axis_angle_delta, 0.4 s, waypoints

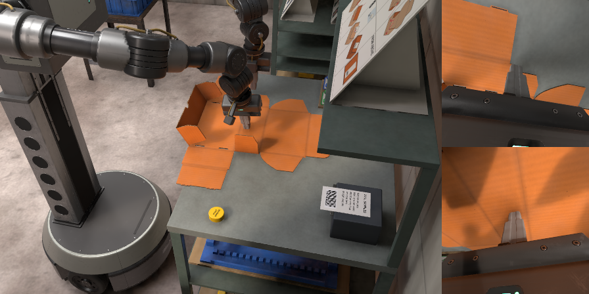R 630 -4 837, 8 26 -96, -99 -4 -10, 0. L 613 189 851, 0 -1 -100, 100 3 0, 0. Base. Camera 858 -1053 1725, -21 71 -67, 97 25 -4

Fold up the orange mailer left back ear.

right position: -0.2 -0.1 -1.6; rotation: -0.72 -0.47 -0.51 0.2; gripper: 0.0
left position: 1.0 0.3 -2.2; rotation: 0.85 -0.52 0.06 0.6
base: 0.0 0.0 0.0
